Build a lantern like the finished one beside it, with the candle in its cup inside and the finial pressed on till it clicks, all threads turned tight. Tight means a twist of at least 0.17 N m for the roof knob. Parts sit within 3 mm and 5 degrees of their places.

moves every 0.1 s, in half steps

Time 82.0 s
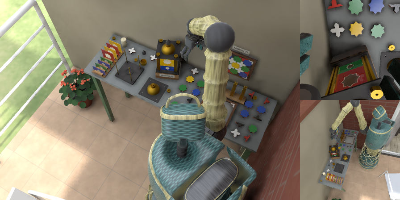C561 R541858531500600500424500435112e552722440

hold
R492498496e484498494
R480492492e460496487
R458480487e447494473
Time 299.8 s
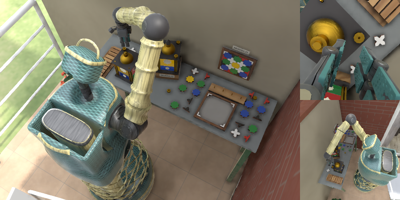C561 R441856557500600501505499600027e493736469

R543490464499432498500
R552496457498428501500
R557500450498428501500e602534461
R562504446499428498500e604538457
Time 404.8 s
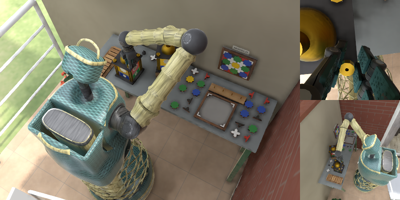C561 R447873527500600500556500417022e533757466

R499520498e501510512
R499518498
R500514500
hold
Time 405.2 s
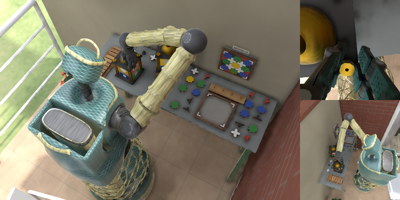C561 R447875527500600500556500417022e533759468

hold
R503504500499500498510
R503504500499500498506
hold
hold
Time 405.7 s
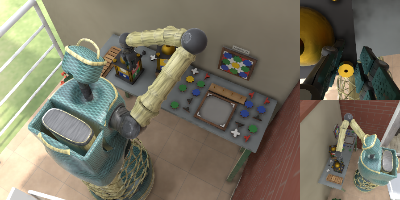C561 R447876527500600499556499417028e533759468

R496496498
R492486496
R487482493
R482486486
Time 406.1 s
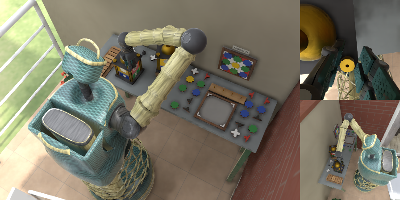C561 R446874526500600499556499417028e532757467

R483494488500474500500
R491498495500428500500e531538514
R499502498500398500500e549560520
R503504500500388500500
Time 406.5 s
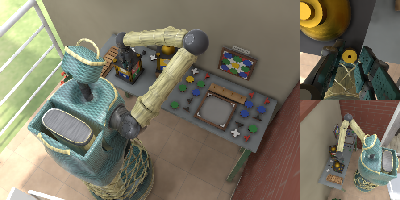C561 R443872525500600500587500450028e537763469

R500502500500386500500e542562521
R497502500500390500500
R498508501500392500500e534558521
R500518500500392500500e530562525
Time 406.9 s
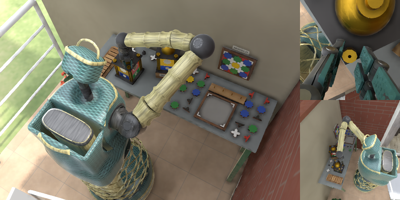C561 R443872525501600500598499521028e545776473

R500522500498408501489e523554523
R498514501500450500500e511528511
R498506501500486500500
hold
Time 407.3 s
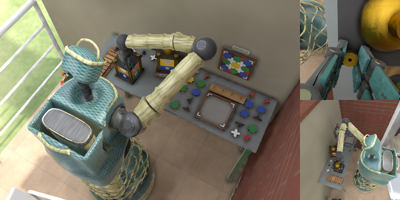C561 R443875525500600500574500568021e548783476

R502504499500518500500
R502504499500560500496
R502504499499594498500e476456488
R500502500499608498500
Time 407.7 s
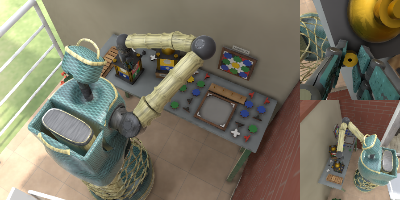C561 R443875525500600500593500536020e546778475

R502502499499612498500e468446485
R502502499500610497500
R502502499499610498500e459442484
R502502499499610498500
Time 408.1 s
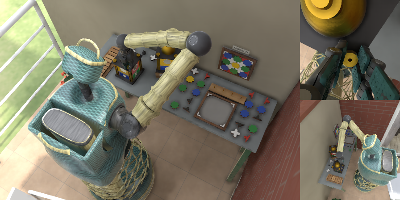C561 R443875525500600500590500456020e539766471

R502502499499612498500e451440483
R502502499500612497500
R502502499500612497500e440436481
R502502499499612498500
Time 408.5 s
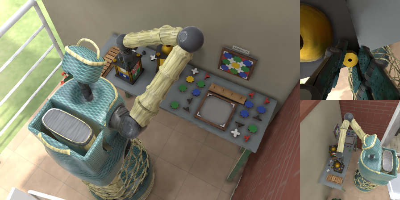C561 R443875525500600500529500404020e528754467

R502502499499610498500
R502502499499610498500
R502502499499610498500e414438478
R502502499499612498500
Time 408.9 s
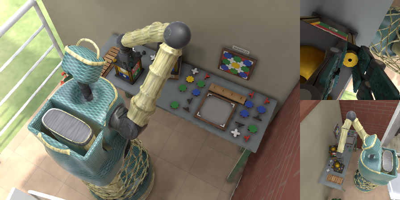C561 R443875525499600500451500413020e512740462

R502502499499612498500e402444478
R502502499500612497500
R502502499500610497500e393454480
R502502499499610498500
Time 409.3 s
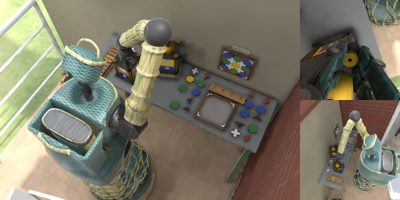C561 R443875525499600501403499476020e491729458

R502502499499612498500
R502502499499612498500
R502502499499612498500
R502502499498612497500e389484485
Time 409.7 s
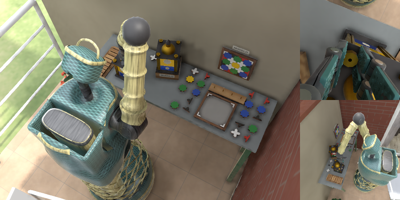C561 R443875525499600500416499554020e469723454

R502502499498594497500
R502502499500552497500
hold
hold
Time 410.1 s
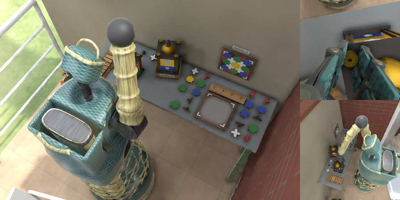C561 R443875525500600500446500584020e457722452

R502502499500502500510
R502502499500502500507
hold
hold
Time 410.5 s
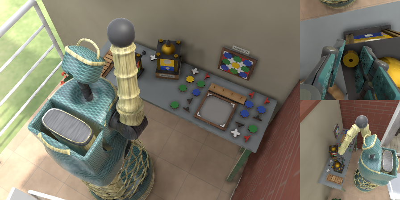C561 R443875524500600500447500585027e457722452

R500500503500498500500
R498492501500464500500
R500482500500420500500
R502486499500396500500
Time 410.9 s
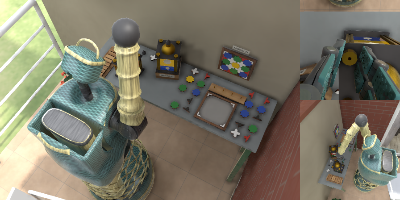C561 R443873525500600500425500566027e465722452

R503496500500392500500e608518512
R500502500500392500500
R498502501500392500500
R499502498500392500500e606540522
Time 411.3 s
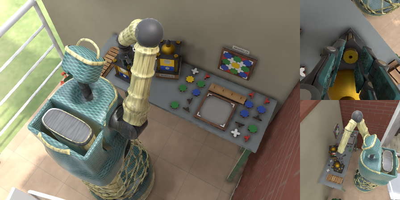C561 R443872525500600500401500490027e488727455

R499502498500392500500
R500502500500392500500
R498502501500392500500e597556526
R498502501500392500500
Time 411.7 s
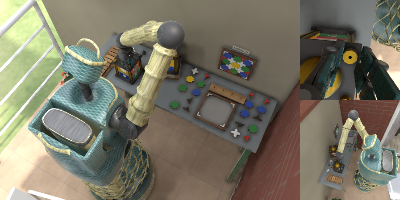C561 R443872525500600500439500421027e509738460

R500504500500392500500
R500504500500392500500e579564527
R499502498500392500500
R500502500500392500500
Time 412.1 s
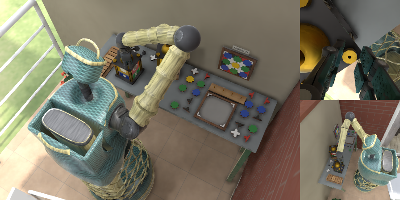C561 R443872525500600500516500401027e527751465

R500502500500392500500e558564523
R498502501500392500500
R500504500500392500500e548564523
R499502498500392500500
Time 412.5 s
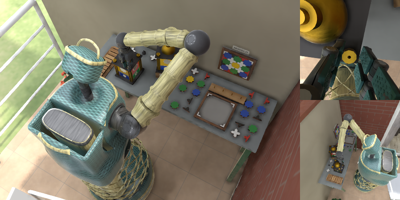C561 R444872525500600500576500435027e538765470

R499502498500392500500e538560519
R498502501500390500500
R498504501499390498500e532558521
R500512500499392498500
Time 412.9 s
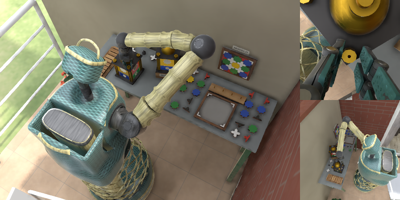C561 R443872525500600500598500522027e546777474

R500522500500394500490
R500520500500428500500e518542516
R500510500500470500500
hold
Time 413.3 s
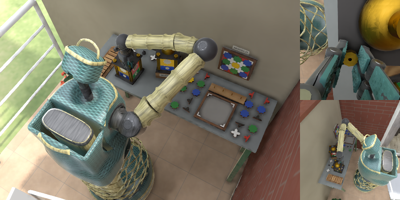C561 R443875525500600500573500568020e549785477

R500504500500504500500
R500504500500538500496
R500504500499580498500e485464491
R500504500499604498500
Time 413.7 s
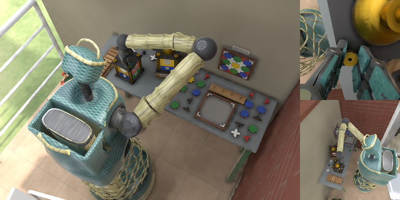C561 R443875525500600500589500545020e548782476

R501504502500610500500
R501504502500612500500e469446483
R501504502499612498500
R503504500499614498500e462442484
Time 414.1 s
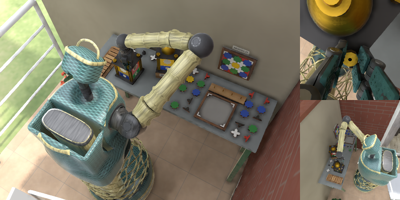C561 R443875525500600500594500466020e541771473

R502504499500614497500
R502504499500612497500e452438481
R502504499499612498500
R502504499500614500500e441436480
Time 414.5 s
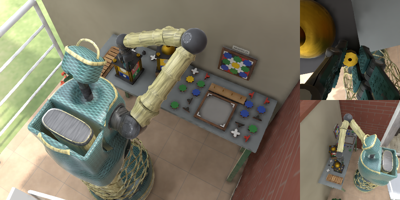C561 R443875525500600500547500412020e532758469

R502504499499612498500
R502504499499614498500e426434479
R502504499499614498500
R502504499499612498500e413436476
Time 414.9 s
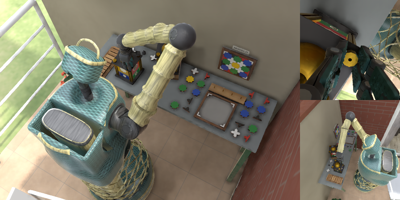C561 R443875525499600500457500410020e518744464

R502504499499612498500
R502504499499614498500e399440478
R502504499499614496500
R502504499499614496500e388450481
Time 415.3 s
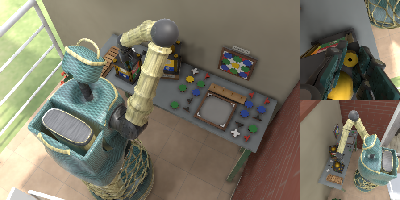C561 R443875525499600500404499471020e497732459

R502504499499612498500
R502502499499614498500
R502502499500612497500
R502502499500612497500
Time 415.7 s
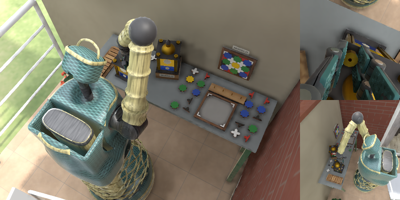C561 R443875525499600500414499551020e475725455

R502502499500610497500e391484487
R502502499499580498500
R502502499499536498500
hold
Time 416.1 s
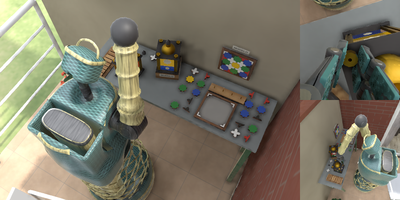C561 R443875525499600500455499589020e460722453

hold
R502502499499500498510
R502502499499500498508
hold
hold
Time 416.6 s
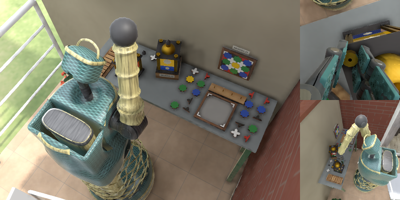C561 R443875525500600500455500590020e460722453

hold
hold
hold
hold
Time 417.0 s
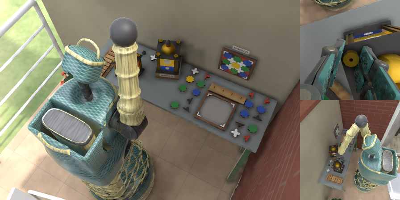C561 R443875524500600500455500590028e459722453

R498498501500486500500
R498490501500444500500
R500484500500406500500
R503488500500390500500
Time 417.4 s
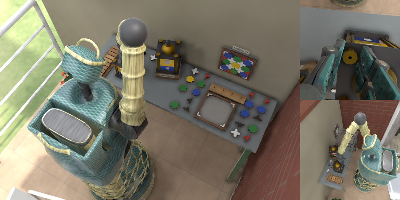C561 R443872525500600500419500558028e469723452

R503498500500390500500e612526514
R498502501500390500500
R498504501500390500500
R499502498500390500500e610546523
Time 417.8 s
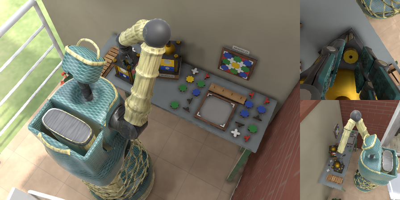C561 R443872525500600500402501479028e492729456

R499502498500390500500
R500502500500390500500
R500502500498390501500
R498502501498390501500e589566527
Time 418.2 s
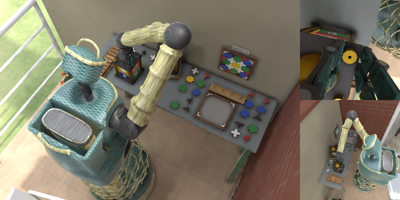C561 R443872525500600500450500414028e514741461

R500504500500390500500
R500504500500390500500e571564526
R497502500500390500500
R498502501500390500500e560566524
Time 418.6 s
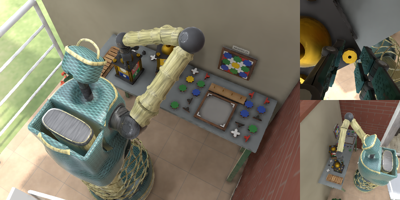C561 R443872525500600500530500404028e530755466

R500502500500390500500
R500502500500390500500e550564522
R499502498500390500500
R499504498500390500500e539560520
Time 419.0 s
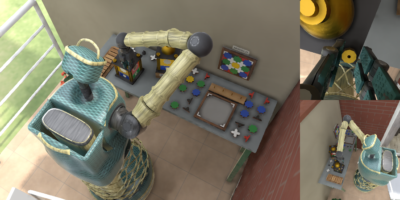C561 R444872525500600500586500448028e541768471

R498504501500390500500
R498502501500388500500e532556518
R500504500500390500500
R500516500500390500500e526560520
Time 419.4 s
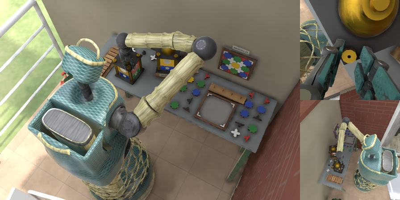C561 R443872525500600500596500528028e547780475

R499524498500404500489e520556522
R498518501500444500500
hold
hold
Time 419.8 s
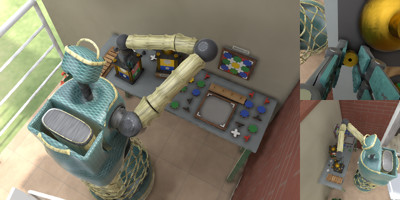C561 R443875525500600500574500568021e550788478

R501504502500514500500
R500504500500552500496
R500504500499590498500e481462492
R500502500499608498500
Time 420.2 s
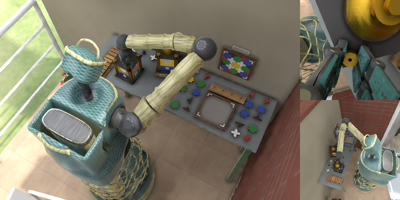C561 R443875525500600500592500538020e548783477

R500502500500612500500e475450484
R502502499500612500500
R502502499500612500500e468446485
R502502499499612498500
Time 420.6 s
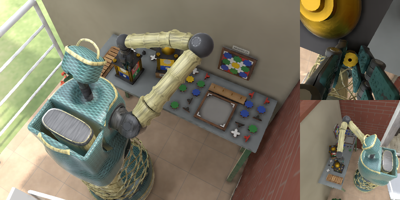C561 R443875525499600500586501449020e543772473

R502502499499610498500e459442484
R502502499499612498500
R502502499499616498500e447436481
R502502499499616498500
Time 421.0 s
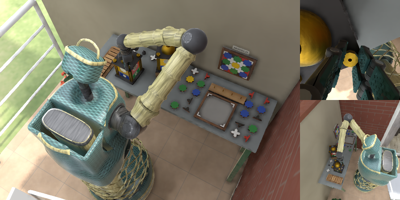C561 R443875525499600500529500404020e533760469

R502502499499616498500e434432480
R502502499499616498500
R502502499499618498500e419432477
R502502499498616497500
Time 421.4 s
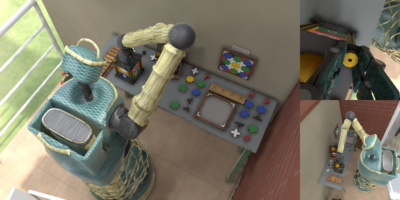C561 R443875525499600500446500416020e519746464

R502502499498616497500e403436477
R502502499499616498500
R502502499500616497500e392442475
R502502499500618497500
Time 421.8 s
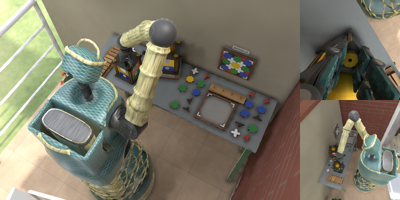C561 R443875525499600500400499497020e499733459

R502502499499616498500
R502502499499616498500e383462480
R502502499498616497500
R502502499499616496500e381474484
